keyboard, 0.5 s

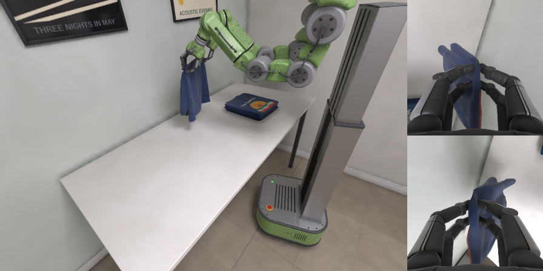R -34 269 1232, -53 82 21, 76 57 -30, 2, tips 17 -11 145, 18 7 143, -18 8 144, -18 -10 145. L -111 268 1034, -53 82 21, -76 -57 30, 2, tips 19 11 145, 18 -7 143, -18 -7 143, -18 11 145. Base. Camera 694, -5 57 82, 100 8 0

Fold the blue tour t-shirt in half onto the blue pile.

R> d1 w2 x2 L> d1 w2 x2 B -75 -89 -15.6
